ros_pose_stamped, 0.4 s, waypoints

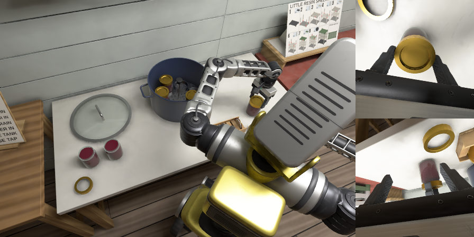R 461 -24 102, 46 44 -77, -69 72 0, 96. L 546 109 101, -1 0 -100, 45 89 0, 73. Base. Camera -290 72 931, 49 31 -81, 55 -83 2
right_pose: {position: {x: 0.4606, y: -0.0239, z: 0.1016}, orientation: {x: -0.351, y: 0.874, z: 0.126, w: 0.312}}
right_gripper: {position: 0.0961}
left_pose: {position: {x: 0.5456, y: 0.1086, z: 0.1013}, orientation: {x: -0.233, y: -0.973, z: 0.000, w: 0.003}}
left_gripper: {position: 0.0732}
base: {forward: 0.0000, left: 0.0000, turn_left: 0.000}

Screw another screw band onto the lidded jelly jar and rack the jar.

right_pose: {position: {x: 0.4605, y: -0.0239, z: 0.1016}, orientation: {x: -0.350, y: 0.874, z: 0.126, w: 0.313}}
left_pose: {position: {x: 0.5419, y: 0.1096, z: 0.2315}, orientation: {x: -0.036, y: -0.999, z: -0.002, w: 0.003}}
left_gripper: {position: 0.0645}
